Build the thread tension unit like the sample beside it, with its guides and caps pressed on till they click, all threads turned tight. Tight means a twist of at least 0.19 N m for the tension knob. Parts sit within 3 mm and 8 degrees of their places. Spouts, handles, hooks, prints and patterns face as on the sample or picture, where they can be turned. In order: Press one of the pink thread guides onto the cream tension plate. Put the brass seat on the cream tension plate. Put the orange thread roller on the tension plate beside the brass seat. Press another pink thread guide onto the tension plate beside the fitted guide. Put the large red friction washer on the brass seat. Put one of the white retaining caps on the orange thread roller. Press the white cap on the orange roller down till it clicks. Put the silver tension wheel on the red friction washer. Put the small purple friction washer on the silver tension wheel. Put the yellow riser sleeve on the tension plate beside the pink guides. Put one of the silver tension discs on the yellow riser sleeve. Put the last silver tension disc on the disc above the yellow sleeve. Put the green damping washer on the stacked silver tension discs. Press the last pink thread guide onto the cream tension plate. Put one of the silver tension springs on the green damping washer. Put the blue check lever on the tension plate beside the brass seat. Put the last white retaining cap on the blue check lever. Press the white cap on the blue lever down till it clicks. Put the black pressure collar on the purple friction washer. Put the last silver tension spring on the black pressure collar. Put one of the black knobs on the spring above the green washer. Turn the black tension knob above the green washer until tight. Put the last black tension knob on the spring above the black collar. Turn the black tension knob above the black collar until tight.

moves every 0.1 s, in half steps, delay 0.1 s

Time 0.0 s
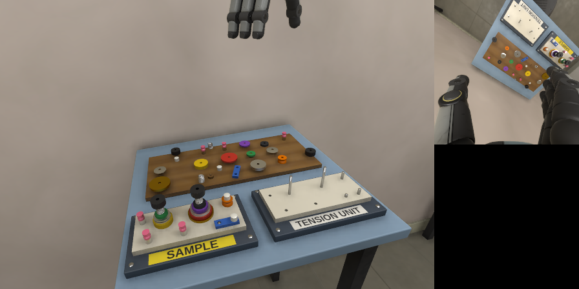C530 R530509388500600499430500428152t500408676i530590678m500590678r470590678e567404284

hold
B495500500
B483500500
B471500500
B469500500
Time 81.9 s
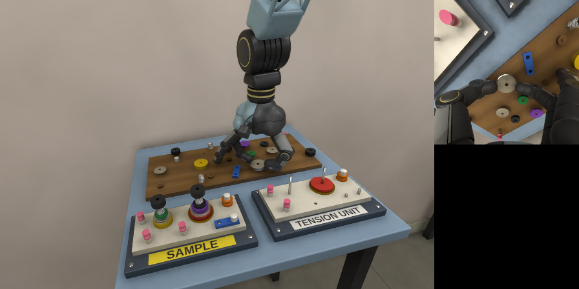C530 R522589374498600501415498552032t500471658i530604672m500526660r470606670e549426311

R500494500t500504499i500494503m500495499r500492504
R502490500500502500500t500502500i500499500m500498500r500497501
R504486496500506500500t500502499i500504498r500503498
R511480491500516500500i500507496m500497499r500507497
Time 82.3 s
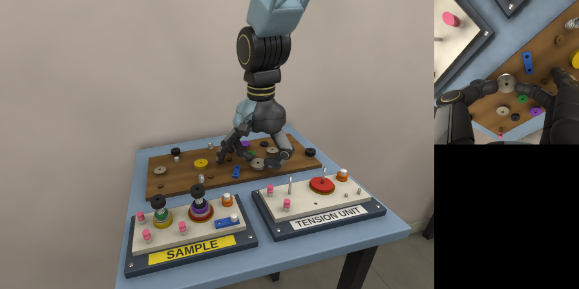C530 R522588373498600501415498553029t500472658i530598675m500525660r470598674e549425310

R522474480500532500500t500502499i500506497r500507497
R533470469500550500500i500504498m500496498
R544468460500562500500t500503499i500501500m500495498r500499500
R548466456498568500500i500497502m500494498r500497501
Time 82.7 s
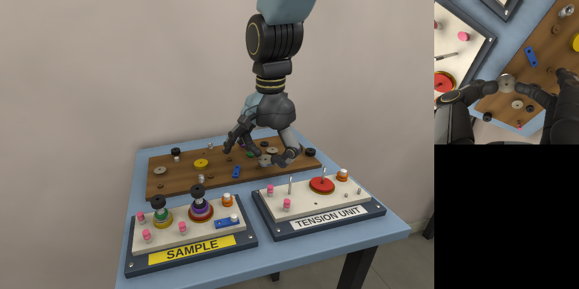C530 R527583369498600502432498574029t500473658i530605671m500525660r470606671e550421304

R550466456498570500500t500504499i500494503r500495502
R550468456498572500500t500505498m500493497r500494503
R550470454500572500500i500495502m500492497r500494503
R550470454500570500500i500495502r500495503
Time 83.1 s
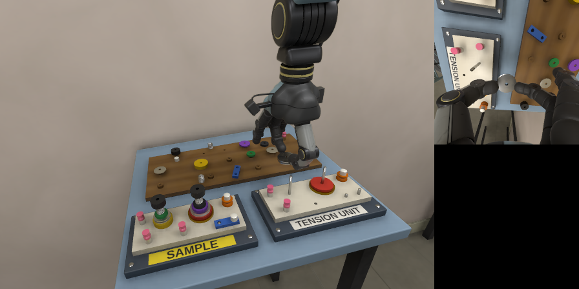C530 R537576360499600502478498597029t500473658i530600674m500525660r470600674e552414292

R550472456498568500500r500496502
R548476458498566500500
R541486464498556498500
R533496469498544498500
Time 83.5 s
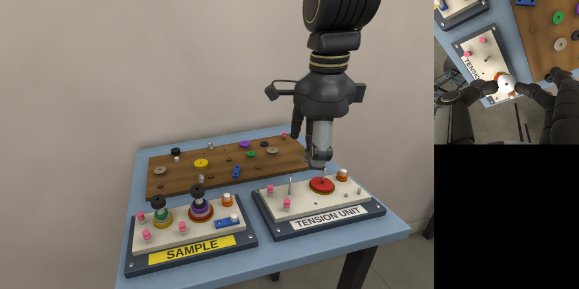C530 R548570351500600502526498596029t500473658i530596675m500525660r470595676e555409281

R522506480498528498500
R513512489500514500500
R506510497500504500500
Rt500504498i500499501m500494497
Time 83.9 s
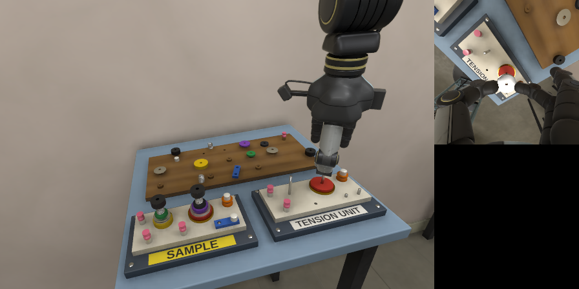C530 R552571347500600502543498590029t500473658i530596675m500525660r470595676e556408278

Rt500503499i500502499m500496498r500503499
Ri500506497r500507497
Ri500508496r500508496
Ri500508496r500507496
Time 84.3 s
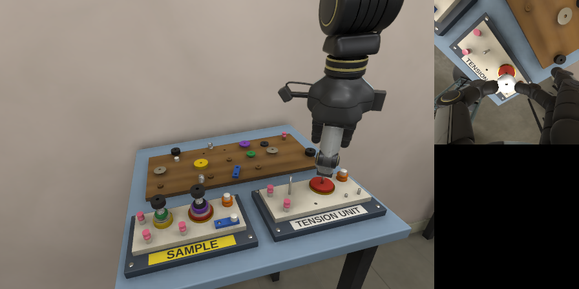C530 R552572347501600502543498590029t500473658i530599674m500525660r470600674e556408279

hold
Ri500504498r500504498
hold
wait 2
R502504500
